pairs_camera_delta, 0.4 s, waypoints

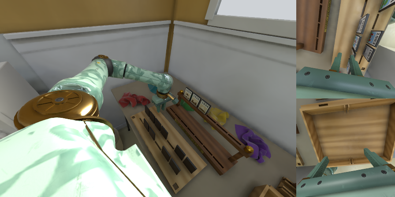R 450 437 153, 1 73 68, 61 54 -58, 110. L 79 69 655, -1 74 68, -86 34 -38, 26. Base. Camera 1406, 0 -73 -68

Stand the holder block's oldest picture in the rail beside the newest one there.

R: position x=+0 y=+0 z=+0 | L: position x=-51 y=+22 z=+28 rotation rx=-0.1 ry=-0.6 rz=-0.7 | base forward=+0 left=+0 turn_left=+0.0
